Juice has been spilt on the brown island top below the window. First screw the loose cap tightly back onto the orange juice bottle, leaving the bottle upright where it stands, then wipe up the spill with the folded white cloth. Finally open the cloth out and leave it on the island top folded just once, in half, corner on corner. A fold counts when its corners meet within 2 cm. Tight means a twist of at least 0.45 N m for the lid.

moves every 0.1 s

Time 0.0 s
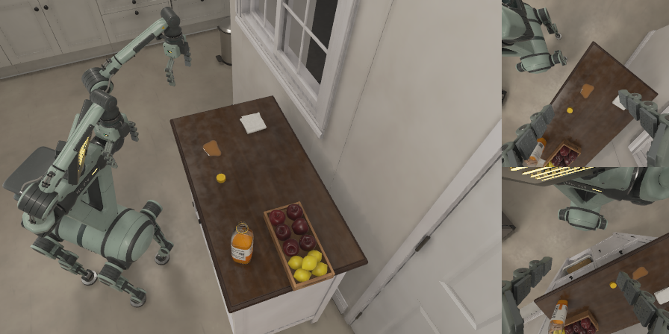C553 R396747451500600500538500593116e353726389 L435735540500600500538500593116e370715503

R500500500500500500494
R514510503503508496500
R535526507507520490488
R548536510511528487500
R551538512514530486482e499505485
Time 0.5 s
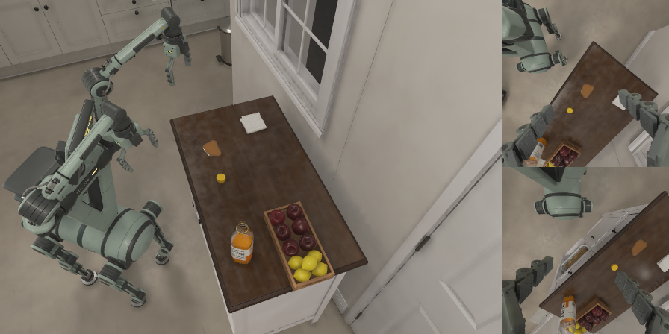C553 R412759454516598509564482575109e354728385 L436735540500600500538500593116e370715503

R550537514517530487500e500506485
R550536515521530489488e504508486
R551536516525529492500e507510487
R550535518528528494492
R549535520531527497500
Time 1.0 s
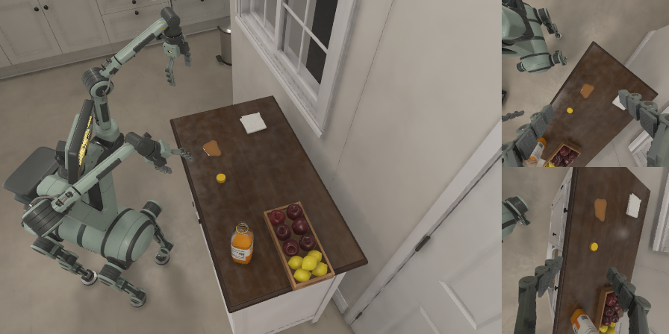C553 R440779463542584533586451516085e357732379 L435735540500600500538500593116e370715503

R548535521535525501491
R547536522539523506500
R546536523541521510490
R541537523540517514500
R535538521538512517500
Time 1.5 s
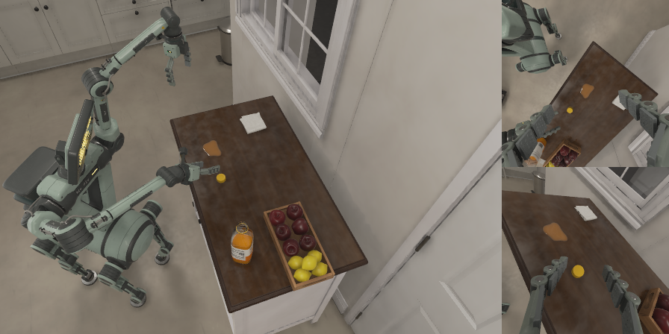C553 R464799475548557567587481454070e373750374 L435735540500600500538500593116e370715503

R525539514528508514500
R513539506515504507500
R504530503506502502500
R501517501
R501507500
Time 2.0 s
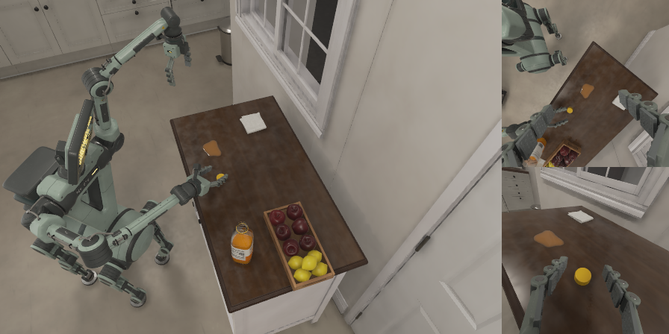C553 R469815478547547575585500447070e383770371 L435735540500600500538500593116e370715503

hold
hold
R501501501500500500496
R503510503
R506518506500500500491
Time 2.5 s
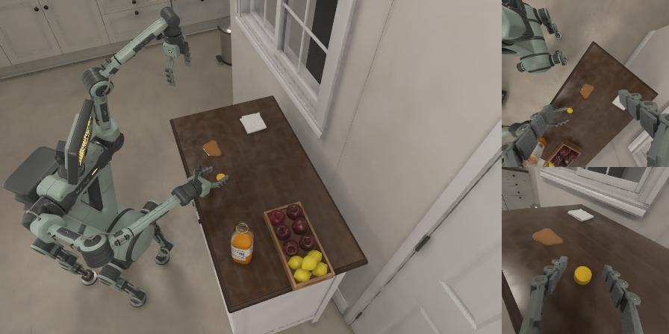C553 R470818479547547575585500447070e384771372 L435735540500600500538500593116e370715503

R507520506
R504517504500500500484
R502513502
R501510501
R500506500
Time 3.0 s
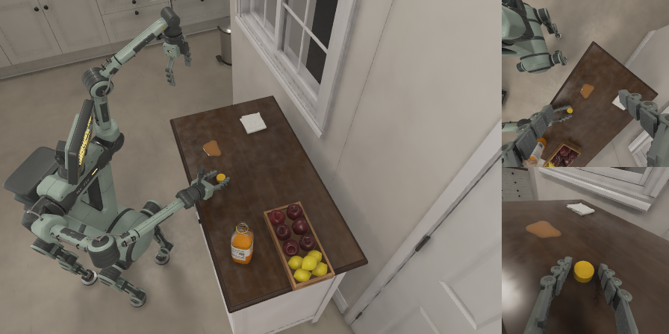C553 R472826480547547575585500447054e387776374 L435735540500600500538500593116e370715503

hold
hold
R500499500500500500474
hold
hold
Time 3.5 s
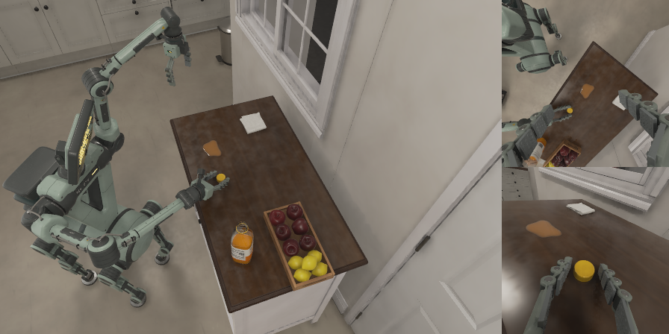C553 R472826480547547575585500447054e387776374 L435735540500600500538500593116e370715503

hold
hold
hold
hold
hold
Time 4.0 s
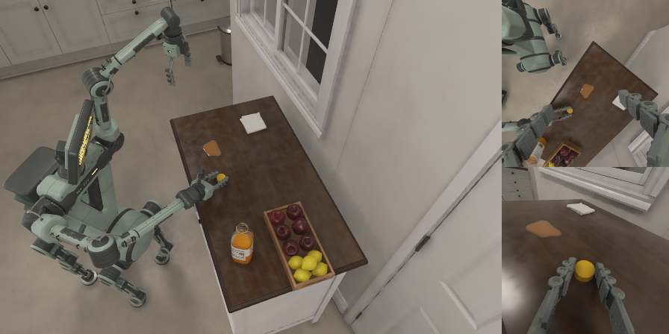C553 R472826480547547575585500447039e387776374 L435735540500600500538500593116e370715503

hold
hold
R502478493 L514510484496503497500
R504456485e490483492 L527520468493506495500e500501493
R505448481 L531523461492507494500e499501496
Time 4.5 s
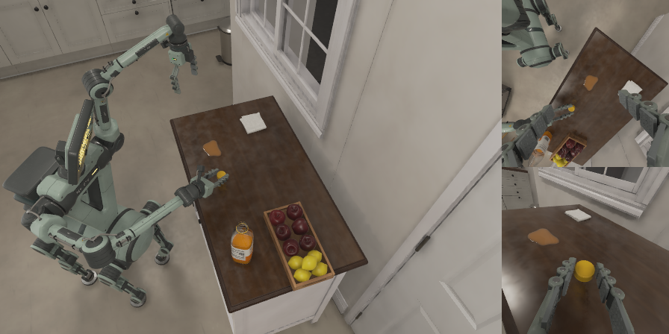C553 R473813476547547575585500447039e385773372 L443741531504600493543504590116e370715502

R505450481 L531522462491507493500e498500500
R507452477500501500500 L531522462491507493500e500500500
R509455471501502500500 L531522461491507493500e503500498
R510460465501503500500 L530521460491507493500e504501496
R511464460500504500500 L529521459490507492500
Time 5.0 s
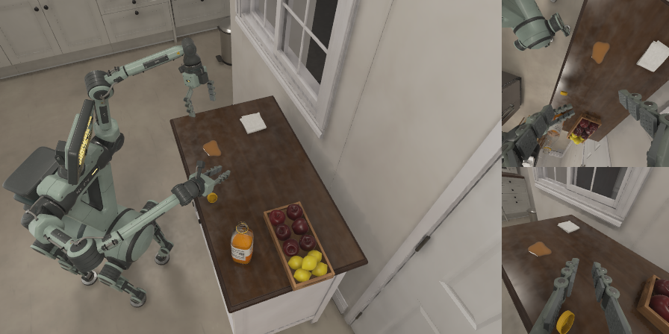C553 R477788460550547573583500444028e379766366 L460753509514596475556513582116e372715500

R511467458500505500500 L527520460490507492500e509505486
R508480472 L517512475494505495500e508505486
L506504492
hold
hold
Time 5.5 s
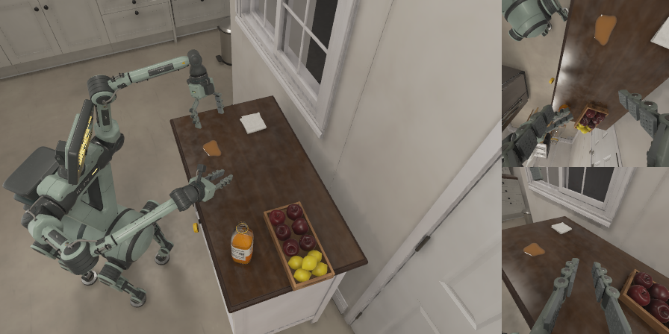C553 R480781451552547571581500441028e376764364 L465758501518593467561516577116e375717496

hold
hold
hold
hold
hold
